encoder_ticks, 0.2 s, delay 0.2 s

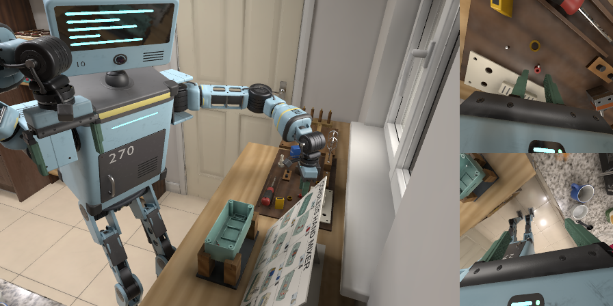R joints 11 138 34 111 143 -91 39, 328 -281 417, 0 0 -100, 0 -100 0, 110. L joints 103 54 -101 75 -88 77 -119, 541 429 47, -1 0 -100, -65 76 1, 32. Torso joints 481. Base. Camera 945 -491 760, -56 66 -50, 76 65 2
2176,3618,2440,3315,3678,1014,2496,110,3221,2664,902,2897,1045,2929,696,32,481,0,0,2048

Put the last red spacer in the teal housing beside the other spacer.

2175,3618,2440,3315,3678,1014,2496,110,3197,2668,897,2915,1033,2902,718,32,481,0,0,2048
